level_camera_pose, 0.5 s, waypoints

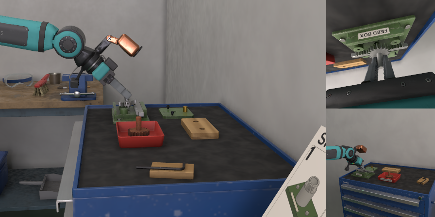R -107 245 1242, 71 69 14, -20 0 98, 13. Camera 1277, 0 23 97, 100 -1 0
R473561560571569514480500598013

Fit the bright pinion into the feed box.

R473564560571569514480500598000
